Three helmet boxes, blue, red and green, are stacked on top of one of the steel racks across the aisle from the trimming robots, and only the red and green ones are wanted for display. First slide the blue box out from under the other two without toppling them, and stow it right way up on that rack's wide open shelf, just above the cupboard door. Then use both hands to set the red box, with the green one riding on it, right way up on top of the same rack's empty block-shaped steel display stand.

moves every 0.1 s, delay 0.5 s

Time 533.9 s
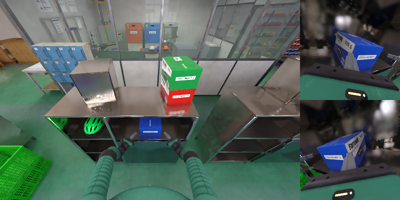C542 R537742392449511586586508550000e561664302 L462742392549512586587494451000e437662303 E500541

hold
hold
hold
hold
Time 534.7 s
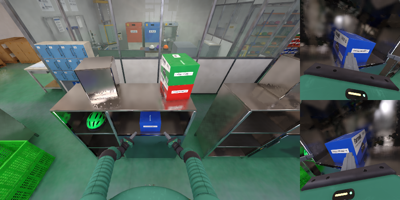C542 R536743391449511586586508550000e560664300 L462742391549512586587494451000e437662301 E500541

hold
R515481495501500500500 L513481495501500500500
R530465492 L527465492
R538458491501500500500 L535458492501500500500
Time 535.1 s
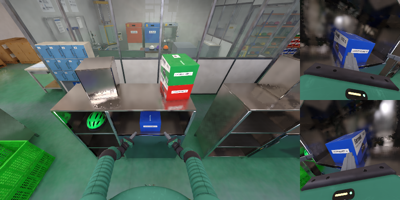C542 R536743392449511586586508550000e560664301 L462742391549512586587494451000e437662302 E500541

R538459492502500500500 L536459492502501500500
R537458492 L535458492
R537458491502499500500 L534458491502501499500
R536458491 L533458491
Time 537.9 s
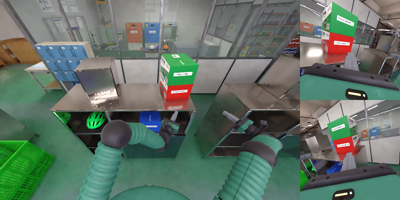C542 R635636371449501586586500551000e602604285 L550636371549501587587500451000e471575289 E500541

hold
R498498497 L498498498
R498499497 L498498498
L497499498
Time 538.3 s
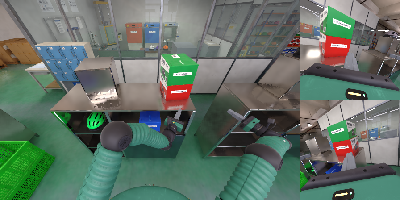C542 R637633371450500586586500550000e603604284 L551634371549500587587500451000e471574288 E500541

hold
R497498499 L498498499
hold
B504500504
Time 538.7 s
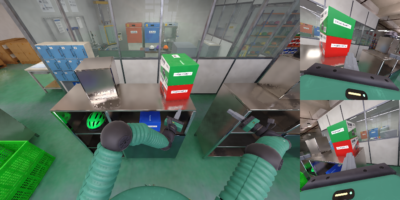C542 R637633371450500587587500550000e603603284 L551634371550500587587500450000e471574288 E500541

B517501514
B532502525
B541502533
B542502535
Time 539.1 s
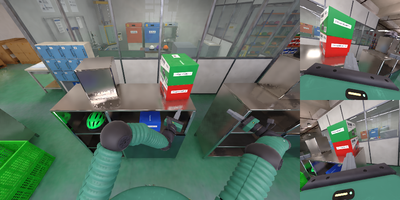C542 R636634371450500587587500550000e603603284 L551634371549500587587500451000e471574288 E500541

B535502529
B522501517
B510500506
B511500501
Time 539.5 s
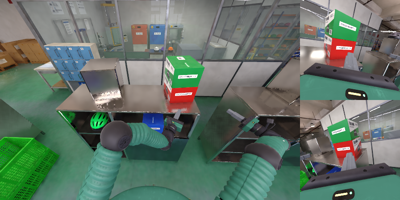C542 R636633372450500587587500550000e602604288 L550633372549500587587501451000e470574292 E500541

B521500500
B532500500
B542500500
B551500500
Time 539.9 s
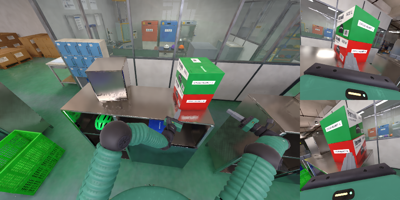C543 R636634369450501586586500550000e603602279 L551635369550501587587500450000e472573283 E500541

B557500500
B561500501
B563500501
B563500500
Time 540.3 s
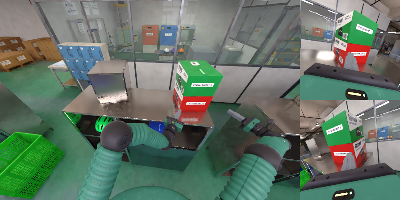C541 R637633373450499587587500550000e603604289 L551633373549499587587501451000e471574293 E500541

B560500501
B555500501
B549500501
B540500501
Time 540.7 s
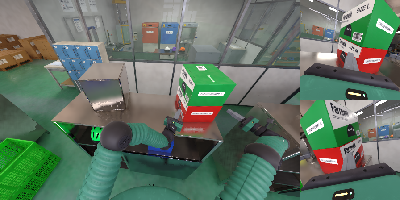C542 R636634371450500587587500550000e603603284 L551634371549500587587500451000e471574288 E500541

B530500500
B519500500
hold
hold
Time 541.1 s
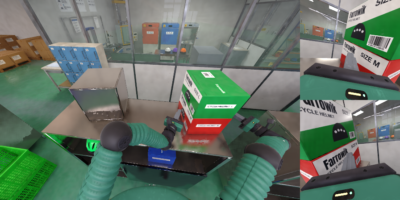C542 R636634370450500586586500550000e603603282 L551634370549500587587500451000e471574286 E500541

hold
hold
hold
hold
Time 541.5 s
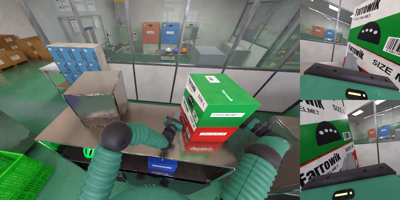C542 R636634370450500586586500550000e603603282 L551634370550500587587500450000e471573286 E500541

R498499501
hold
hold
R489497496 L509497496
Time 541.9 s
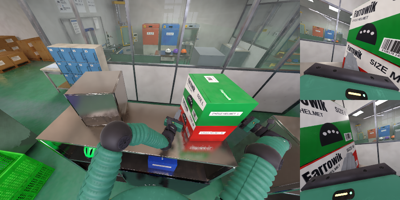C542 R636633371450500587587500550000e603603285 L551633371549500587587500451000e471574289 E500541

R481497497 L519498497
R477498498 L524498498
R478498498 L523498499500501500500
R481498498 L518498498
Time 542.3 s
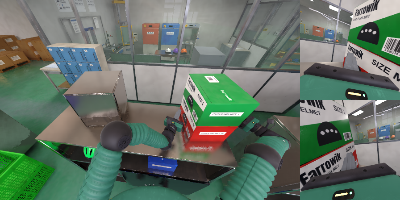C542 R636634371450500587587500550000e603603284 L551634371549500587587500451000e471574288 E500541

R485498498 L513498497
R486498498 L510498497
R483496498 L513496497
R483488499 L513488496
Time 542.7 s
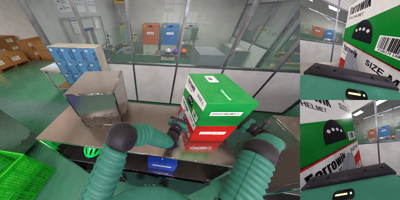C542 R628634370450500587587500550000e597596287 L561633371550500587587500450000e476577289 E500541

R485478502501497500500 L513479495
R485472502 L512471493
R484471500 L510471491
R484479499 L510478490
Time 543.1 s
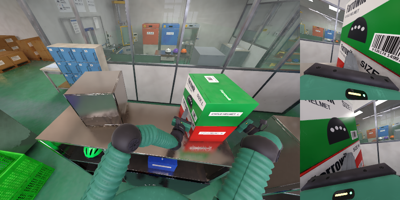C542 R626633370453500588588500547000e594592287 L563633372548500588588500452000e479578289 E500541

hold
hold
hold
hold
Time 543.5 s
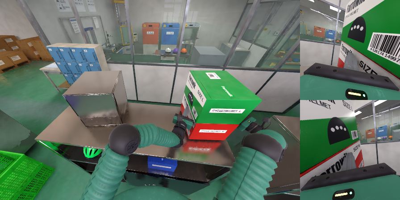C542 R625626369454501589589500546000e591587285 L563626371547501588588501453000e476574284 E500541

hold
hold
hold
hold
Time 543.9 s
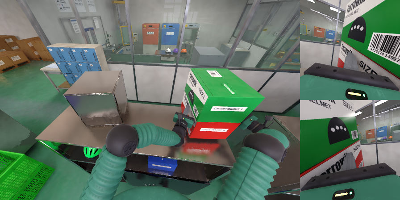C542 R626624369454501589589500546000e591586285 L563624372547501588588501453000e477573284 E500541

hold
hold
R484484504 L510483495
R484471506 L510470497
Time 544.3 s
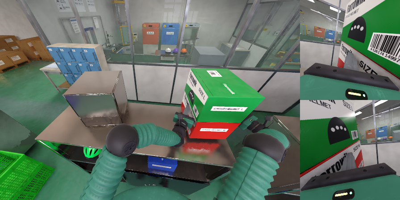C542 R626624369454501589589500546000e591586285 L563624371547501588588501453000e476573284 E500541

R481456508502496501500 L507455499
R479446509 L505445501502504499500
R477439510 L504439502
R477440511502495500500 L503440502
R473441512 L499441502
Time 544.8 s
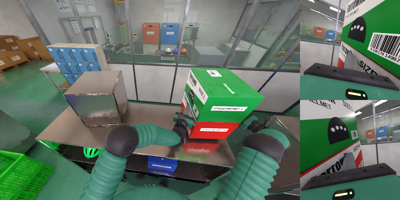C542 R625622370454501589589500546000e590584284 L563621372547501588588501453000e475571282 E500541

R469442512502495501500 L495443502501503500500
R465443512 L492444502
R462443511502495500500 L489444502
R457446511 L483447501502503499500
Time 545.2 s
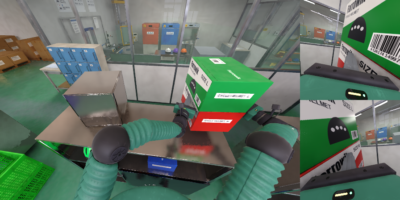C542 R623602374454501589589500546000e585577281 L561601376547501588588501453000e470563275 E500541

R451450511502495500500 L478452501
R447453510502494501500 L474455501502503499500
R444454510 L471457501502502499500
R441460509502494500500 L468463500
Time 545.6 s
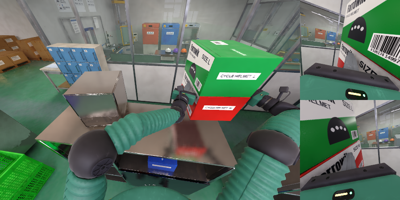C542 R617580379453501588588501547000e580571278 L555580380546501589589501454000e465557267 E500541

R437467508502494500500 L464469500501502500500
R434470508 L462472500501501500500
R435472507502494500500 L462475500
R442478504 L470482499501502499500
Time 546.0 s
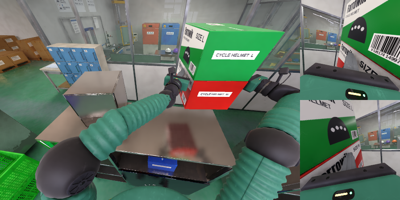C542 R603562384451501587587501549000e572565276 L541562384545501589589501455000e459553260 E500541

R451486503502494501500 L478489498501502499500
R457490502 L484493497
R458491502 L486493496501502500500
R458490501501494500500 L485492496
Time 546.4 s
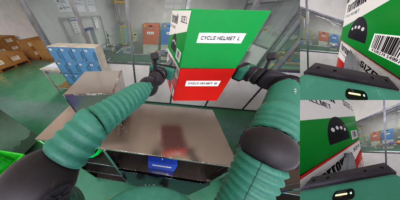C542 R584551388449500586586500551000e562559272 L522550386543501590590501457000e452550255 E500541

R457490500 L484492495
R455490499 L483492495501502499500
R452490499502495501500 L480493495
R443491500502494501500 L471493494501502500500
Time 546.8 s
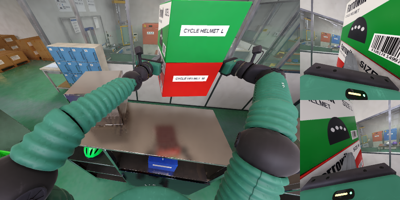C542 R571548391448500585585500552000e558557269 L508547388542500591591501458000e446550254 E500541

R433491501501493500500 L460494494500502500500
R426492501501493500500 L454494494500501500500
R425493499 L453496494
R426494498502494501500 L454497494501502500500
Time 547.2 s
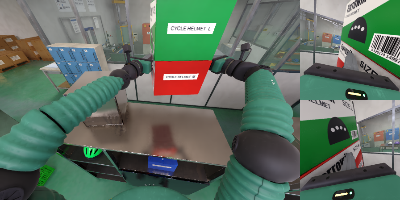C542 R559547392447500585585500553000e554555267 L497546389540500592592501460000e437551253 E500541

R428493496502493501500 L456497494501501499500
R429494496501493501500 L457497493500501500500
R431494495501494501500 L459496493500501500500
R431494494501494501500 L459496493500501500500
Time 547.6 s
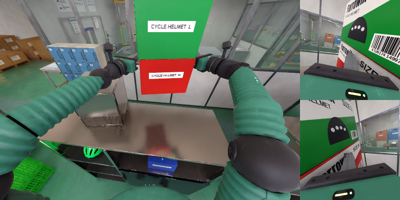C542 R539546395444501583583500556000e548553263 L476545389538500593593501462000e422554250 E500541

R431494492501493501500 L459497492e475517499
R431494491 L459497492500501500500e477517499
R431494491502494501500 L460497492e478518501
R432494490502493501500 L460497491501501500500
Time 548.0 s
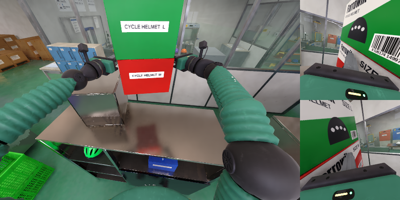C542 R515546396442500581581500558000e545552262 L453545387535500594594501465000e409560247 E500541

R432494489501493501500 L460497491501501500500
R433495489501494501500 L461497491500501500500
R433495488501494501500 L461497491500501500500
R434494487501494501500 L461497491
